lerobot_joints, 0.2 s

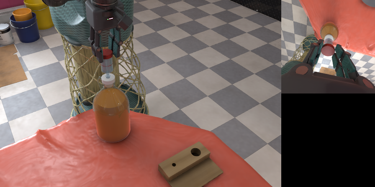R joints 159 17 13 107 -21 -66 17, 649 -235 346, -16 -1 -99, 3 -100 0, 39. Torso joints 546. Base. Camera 1236 -464 723, -65 38 -65, 50 86 0
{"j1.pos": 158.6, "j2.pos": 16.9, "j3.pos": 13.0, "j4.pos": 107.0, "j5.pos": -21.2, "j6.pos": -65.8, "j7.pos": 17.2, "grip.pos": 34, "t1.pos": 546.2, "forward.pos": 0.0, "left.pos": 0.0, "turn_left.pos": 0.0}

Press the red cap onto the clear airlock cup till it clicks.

{"j1.pos": 159.0, "j2.pos": 16.9, "j3.pos": 12.8, "j4.pos": 107.8, "j5.pos": -21.7, "j6.pos": -64.2, "j7.pos": 17.5, "grip.pos": 24, "t1.pos": 545.9, "forward.pos": -0.1, "left.pos": 0.0, "turn_left.pos": 0.0}
